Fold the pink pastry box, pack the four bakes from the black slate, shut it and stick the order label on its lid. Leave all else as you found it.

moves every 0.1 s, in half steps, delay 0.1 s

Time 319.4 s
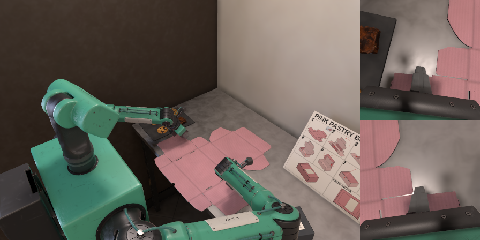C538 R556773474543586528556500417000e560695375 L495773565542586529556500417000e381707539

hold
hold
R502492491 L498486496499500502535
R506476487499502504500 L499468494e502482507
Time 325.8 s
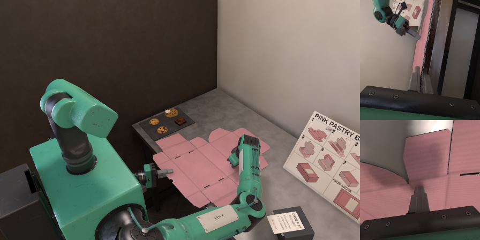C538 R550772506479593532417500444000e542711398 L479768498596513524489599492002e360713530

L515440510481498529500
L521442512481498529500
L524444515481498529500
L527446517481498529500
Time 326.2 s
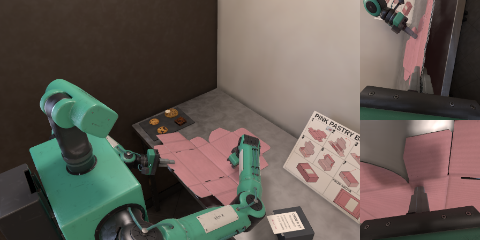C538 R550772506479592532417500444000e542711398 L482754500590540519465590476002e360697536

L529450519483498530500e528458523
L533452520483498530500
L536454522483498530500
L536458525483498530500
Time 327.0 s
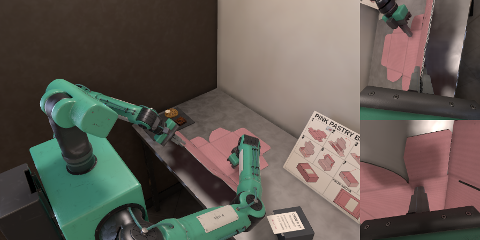C538 R550772506479593532417500444000e542711398 L495735509565576501433558455002e374686543

L548474533483498530500
L550478534483498530500
L544484529485498527500
L532490521490496518500
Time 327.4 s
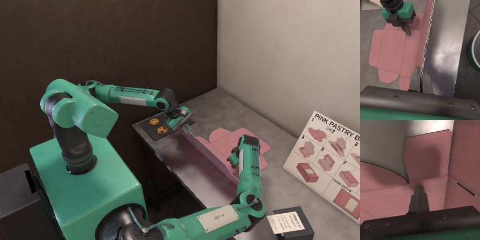C538 R550772506479592532417500444000e542711398 L506727516544589487421532447002e393685547

R498504496 L520496514497496510500
R498488496e506488502
R509466486503500503500 L497506497e502496501
R526446472510500506500 L482510487503498500500
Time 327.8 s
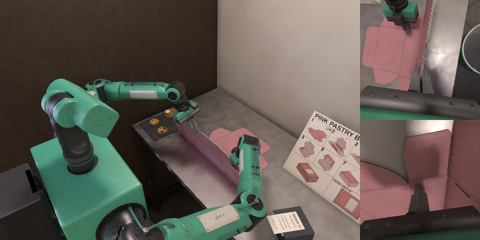C538 R550771506479593531417500444000e544709396 L510726518539591484420525446002e397685547

R543452452517500511500 L465514476504500498500
R556472440521500515500 L448528462507500495500
R564488433526500516500 L441540458508500494500
R564492433527500517500 L440548460505500494500
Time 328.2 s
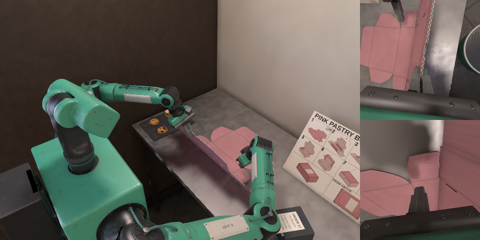C538 R559763497472587541417500444000e550711383 L503730514543590487421530446002e389685546

R555506444521500515500 L444556461505500497500
R536530463515500510500 L451562465505500497500
R517542483509500505500 L456570471505502494500
R505536494503500503500e491510508 L461574475505502494500
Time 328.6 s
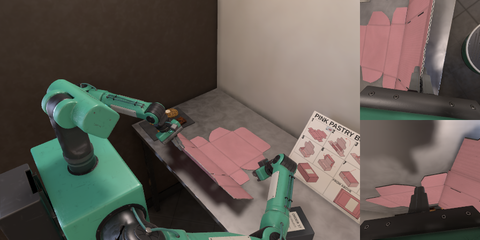C538 R571767485463575555417500444000e551720370 L490744505550587492424539447002e375688543

R497520500 L470578477505500494500
R497508500 L479580482505500494500
L485570487505500497500
L489552491504500498500
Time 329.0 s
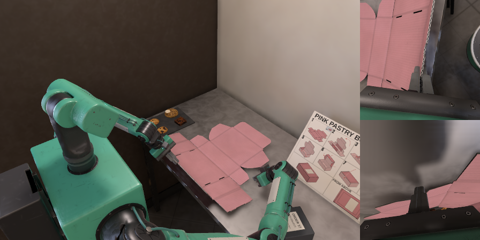C538 R571771485463574555417500444000e551720371 L484761501555583496427546450002e371693541

L494530495
hold
R500500497
hold
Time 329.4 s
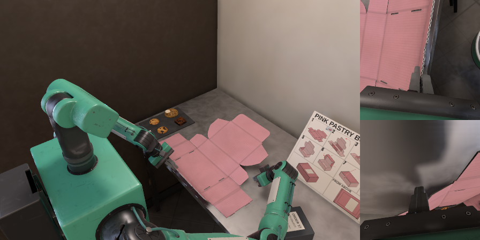C538 R571771485463574555417500444000e551720371 L483766500558582498428549451002e371695541

L498508499498500506500
hold
hold
R486500523509500505500
R474504546515500510500
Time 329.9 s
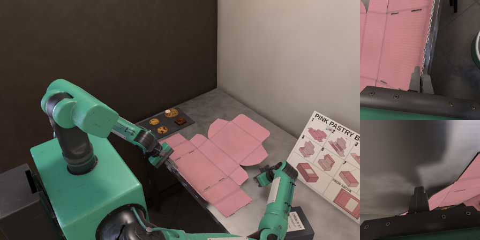C538 R571771486462574556417500444000e551720371 L483766500558582498428549451002e371695541

R467504556518498513500
R466498553521500512500
R470498542524500515500
R476498532526500516500
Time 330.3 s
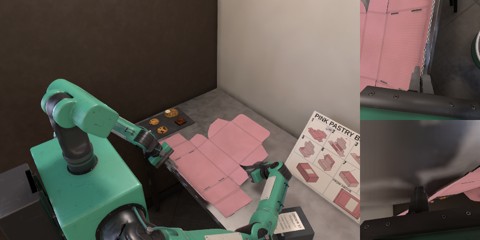C538 R563771499454558567417500444000e543726381 L483766500558582498428549451002e371695541

R477496530527502517500
R477494528524502518500
R481470513514500512500
R484444497503502505500e515500473
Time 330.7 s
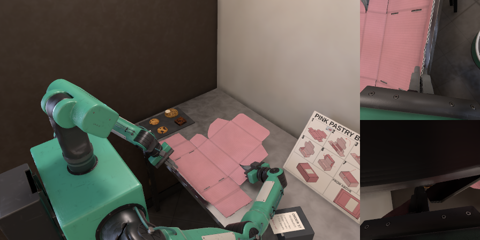C538 R558769504449541575417499444000e538730385 L483766500558582498428549450002e371695541

R479440482498504506500e524504450
R462450474496502507500
R450466466497494503500
R443480465501486498500
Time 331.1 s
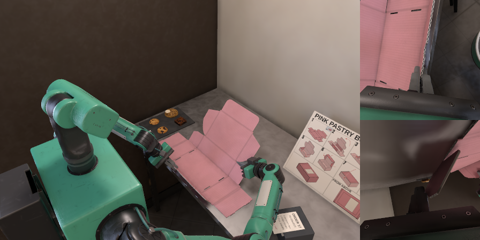C538 R553759500448541575416495445000e541731375 L483766500558582498428549450002e371695541

R449494470502476494500
R458502478505468491500
R470502483510466488500
R476502485513468485500
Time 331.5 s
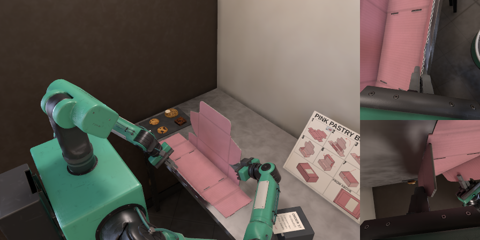C538 R542757494436541565430504429000e542732372 L483766500558582497428549451002e371695541

R480500486516470484500
R482502487516468484500 L498508499499500504500
R483502489514468483500 L497510497504500498500
R483504489513470482500 L495510496508500491500
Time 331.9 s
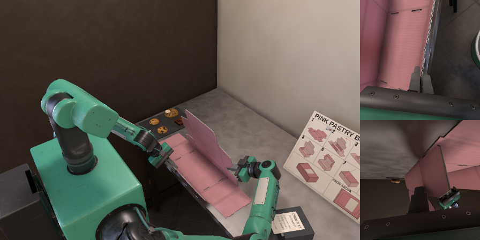C538 R539758492428543554450520416000e541730376 L483766500559580499429552452002e370695540

R481504489511472481500 L495510496510500488500
R482506490508474478500 L495510496513500485500
R480506493506476474500 L495510496513498482500
R477508496505478473500 L494510495515498479500
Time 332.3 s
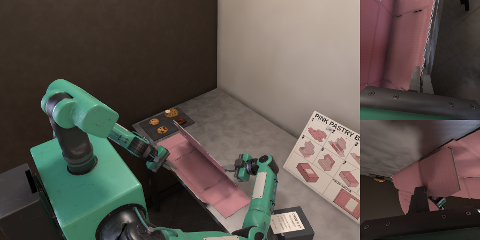C538 R535759490426553542472533410000e542727379 L481767500571570506438566458002e365697538

R476508501505480473500e508480512 L494510495516500477500
R476506504503484471500 L495510493518500476500
R480508502500490469500 L497510495519500474500e490528487
R480510499500494466500 L497508495519500471500
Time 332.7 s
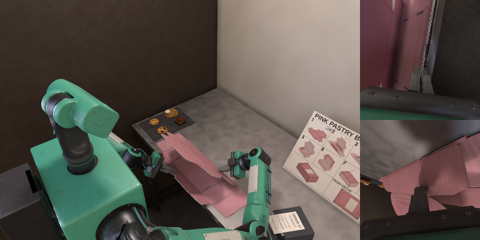C538 R531761491433566535489538408000e544724381 L480769499582555514452581467002e362701535

R481512497500494466500 L499508494517500473500
R480516496501496464500 L501506496518500476500
R478524495503500466500 L503506497518500476500
R478534492504502467500 L505506497517500473500
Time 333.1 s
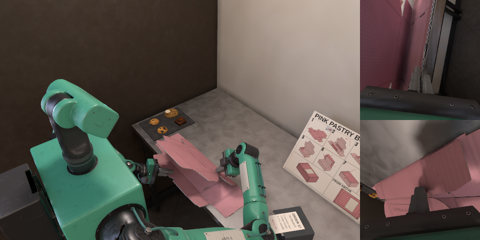C538 R529762490455583535504540409000e547721378 L478772498592532521472594480002e358710530

R476548491506504468500 L505504497515500479500
R473560488505504473500 L507500498510500485500
R475562489500502484500
R478558492494500495500 L510496501
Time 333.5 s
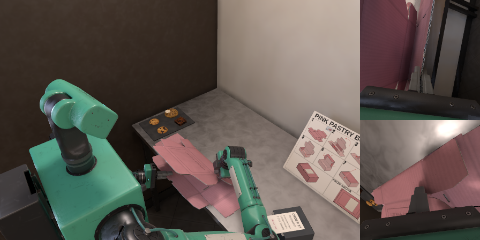C538 R527763490474587542509546412000e549721374 L478773497595520524482598488002e358714528

hold
hold
R480560493
R480564493
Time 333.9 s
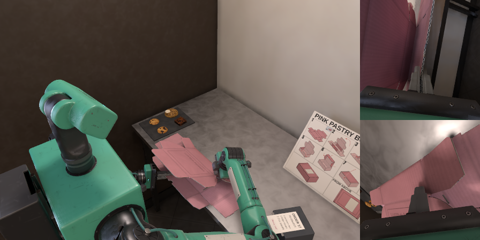C538 R527764489474587542509545411000e549721374 L478773497595520524482598488002e358714528

hold
R480566493
hold
hold
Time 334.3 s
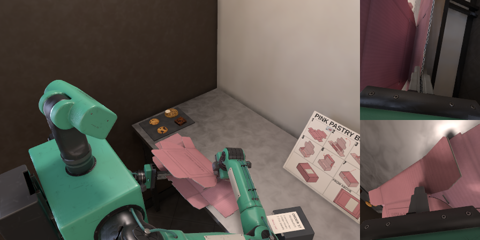C538 R527764489473587542509546412000e549722374 L478773497595520524482598488002e358715528

hold
hold
hold
hold
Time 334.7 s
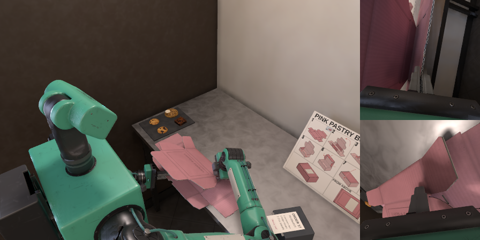C538 R527765489473587541509545411000e549722374 L478773497595520524482598488002e358715528

hold
hold
hold
hold
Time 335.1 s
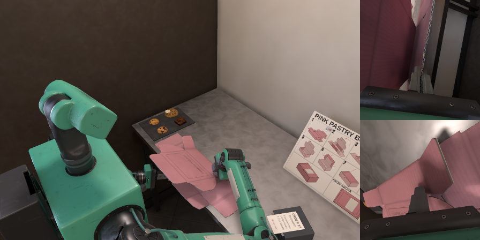C538 R526766489473587541510545411000e548722374 L478773497595520524482598488002e358715528

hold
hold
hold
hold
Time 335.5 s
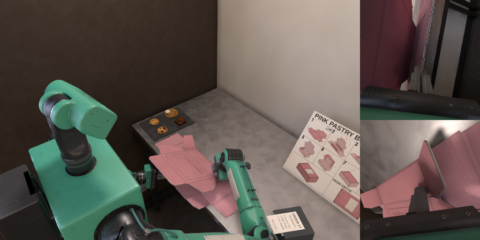C538 R526766489473587540510544411000e548722374 L478773497595520524482598488002e358714528

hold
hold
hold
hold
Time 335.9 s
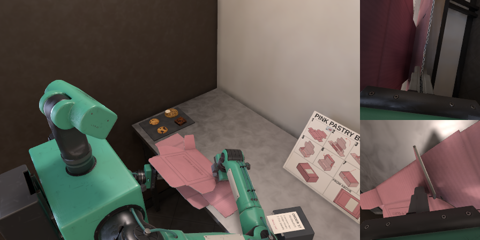C538 R526767489473588540510544411000e548722374 L478773497595520524482598488002e358714528

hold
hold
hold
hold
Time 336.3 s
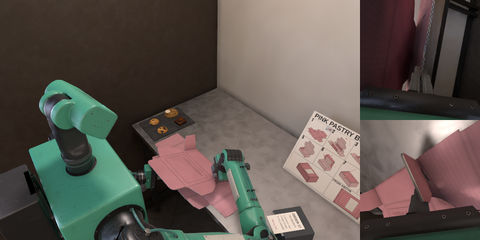C538 R526768489473588539510543410000e548722374 L478773497595520524482598488002e358714528

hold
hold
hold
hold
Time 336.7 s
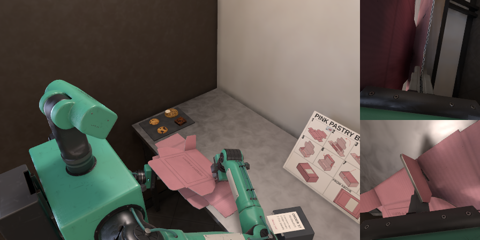C538 R526768488474589539511542410000e548722375 L478773497595520524482598488002e358714528

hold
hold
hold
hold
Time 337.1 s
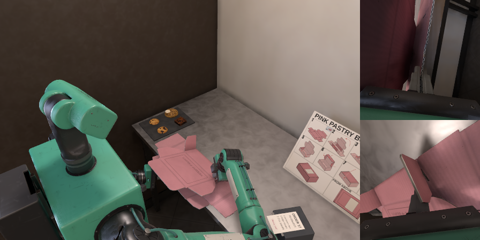C538 R526768488474589538511542410000e548722375 L478773497595520524482598488002e358714528

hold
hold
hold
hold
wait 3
